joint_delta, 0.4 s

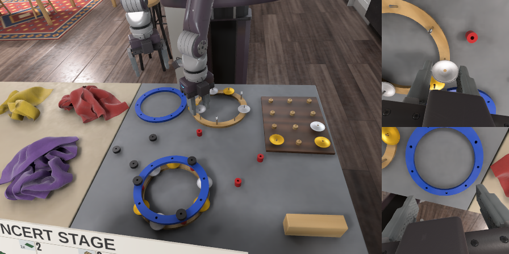R joints 9 27 35 119 -12 -2 -23, 314 -227 150, 0 1 -100, 43 -90 -1, 94. L joints -34 56 32 68 0 24 73, 420 -55 65, 0 0 -100, 63 -78 0, 41. Torso joints 799. Base. Camera 1015 57 592, -68 -17 -71, -14 98 -10

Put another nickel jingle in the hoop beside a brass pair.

L498540499474499486503496 B500500500
